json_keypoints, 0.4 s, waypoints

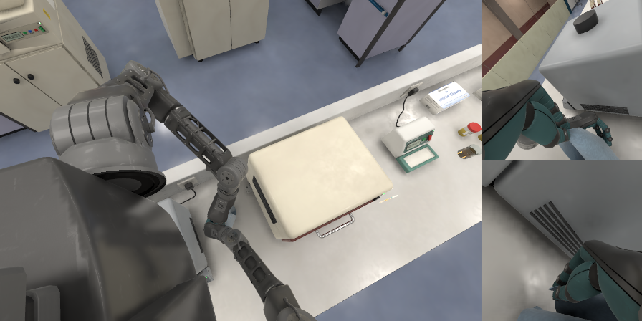R 93 156 51, 17 46 -87, -95 30 -3, 0, tips 15 39 126, 21 51 126, 3 49 126, -12 47 122. L 134 165 270, 0 0 -100, 68 74 0, 0, tips 14 -37 125, 20 -50 125, 4 -48 126, -12 -47 122. Base. Camera 178 53 1025, 12 34 -93, 95 -32 0
{"right": {"points": [72.5, 101.0, 155.3, 102.7, 153.3, 51.1, 83.7, 159.4, 50.6], "thumb": [14.8, 39.4, 125.9], "index": [21.1, 51.4, 125.9], "middle": [3.5, 48.7, 126.4], "ring": [-12.5, 46.7, 122.0]}, "left": {"points": [133.7, 165.7, 389.8, 140.3, 172.6, 269.7, 126.8, 157.9, 269.8], "thumb": [14.1, -37.4, 124.7], "index": [19.9, -49.7, 125.4], "middle": [3.8, -47.6, 125.7], "ring": [-12.5, -47.3, 121.9]}, "base": [0.0, 0.0, 0.000]}

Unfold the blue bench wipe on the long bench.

{"right": {"points": [72.5, 100.9, 155.3, 102.8, 153.3, 51.1, 83.7, 159.3, 50.6], "thumb": [16.9, 61.6, 116.9], "index": [20.3, 40.0, 121.1], "middle": [4.7, 41.7, 122.8], "ring": [-12.5, 47.5, 122.0]}, "left": {"points": [133.8, 165.9, 389.8, 140.4, 172.7, 269.8, 126.9, 158.0, 269.9], "thumb": [17.0, -57.0, 117.5], "index": [20.2, -37.8, 120.8], "middle": [4.5, -41.5, 122.1], "ring": [-12.5, -47.5, 121.8]}, "base": [0.0, 0.1, 0.000]}
